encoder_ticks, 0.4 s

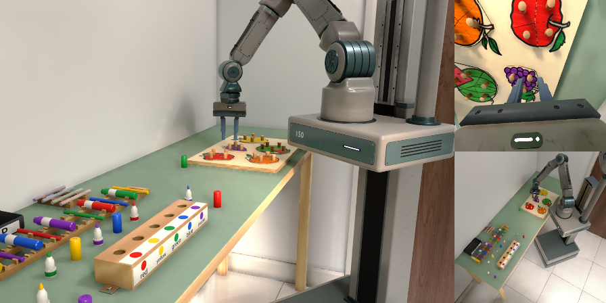R joints 103 48 42 123 -62 34 -68, 213 -389 60, 0 -1 -100, 80 -61 1, 30. Torso joints 536. Base. Camera 982 878 369, -50 -83 -24, -86 51 1
3224,2589,2528,3443,1347,2437,1274,30,536,0,0,2048

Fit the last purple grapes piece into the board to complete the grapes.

3315,2506,2653,3444,1474,2527,1173,94,535,0,0,2048
